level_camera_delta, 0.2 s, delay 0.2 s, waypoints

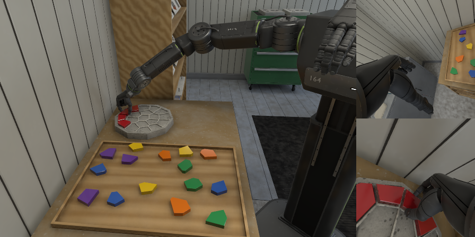R -250 542 992, 0 100 1, -90 0 45, 21, tips 13 16 104, 12 61 105, 6 38 53, -9 36 47, -18 35 43. L 289 147 456, 0 100 0, 76 0 65, 81, tips 13 10 103, 18 -89 104, 3 -90 105, -11 -90 102, -24 -88 86. Base. Camera 586, -1 51 86, 100 1 0

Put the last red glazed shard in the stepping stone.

R505480495500500500507t500494500i501507500m500500501r501499500l501499501 L500500500500500500500 B500500500
